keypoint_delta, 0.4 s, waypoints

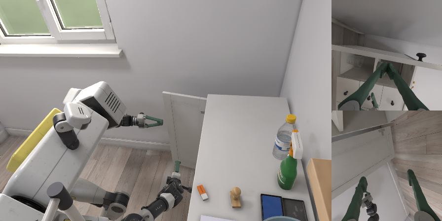R -80 1218 861, 0 58 82, -31 78 -55, 124. L -157 1108 1203, 99 8 -11, 8 -100 0, 0. Camera 1644, -7 64 77, 99 11 0

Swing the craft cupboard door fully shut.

R486506491476514502475501484 L524499556500499505499508505
